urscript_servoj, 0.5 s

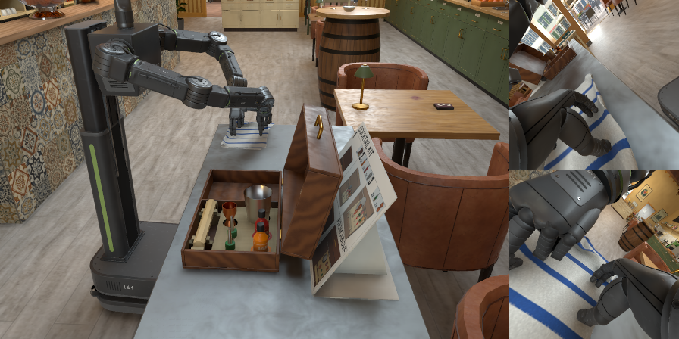R joints 69 -1 -88 46 106 -56 -63, 547 110 13, 0 1 -100, -12 99 1, 48, tips 13 9 104, 20 69 105, 5 69 105, -8 33 56, -17 33 50. L joints 78 48 -108 107 94 -33 -33, 432 96 13, 0 -1 -100, -12 99 -1, 48, tips 13 -9 104, 20 -70 105, 5 -70 105, -8 -34 55, -18 -33 50. Torso joints 731. Base. Camera 775 -1584 694, -13 88 -45, 99 15 -1
servoj([1.2066, -0.0105, -1.5276, 0.8011, 1.8557, -0.9700, -1.0971]) # right
rq_move(104) # right
set_thumb([0.013, 0.009, 0.104]) # right
set_index([0.020, 0.069, 0.105]) # right
set_middle([0.005, 0.069, 0.105]) # right
set_ring([-0.008, 0.033, 0.056]) # right
set_little([-0.017, 0.033, 0.050]) # right
servoj([1.3528, 0.8369, -1.8849, 1.8695, 1.6410, -0.5767, -0.5844]) # left
rq_move(102) # left
set_thumb([0.013, -0.009, 0.104]) # left
set_index([0.020, -0.070, 0.105]) # left
set_middle([0.005, -0.070, 0.105]) # left
set_ring([-0.008, -0.034, 0.055]) # left
set_little([-0.018, -0.033, 0.050]) # left
set_torso([0.731])
set_base([0.000, 0.000, 0.0000])

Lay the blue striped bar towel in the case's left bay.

servoj([1.2028, -0.0147, -1.5267, 0.7904, 1.8551, -0.9701, -1.1043]) # right
rq_move(135) # right
set_thumb([0.013, 0.014, 0.104]) # right
set_index([0.020, 0.064, 0.105]) # right
set_middle([0.005, 0.065, 0.105]) # right
set_ring([-0.008, 0.034, 0.055]) # right
set_little([-0.018, 0.032, 0.049]) # right
servoj([1.3493, 0.8339, -1.8847, 1.8646, 1.6402, -0.5750, -0.5860]) # left
rq_move(135) # left
set_thumb([0.013, -0.014, 0.104]) # left
set_index([0.020, -0.065, 0.105]) # left
set_middle([0.005, -0.065, 0.105]) # left
set_little([-0.017, -0.033, 0.049]) # left
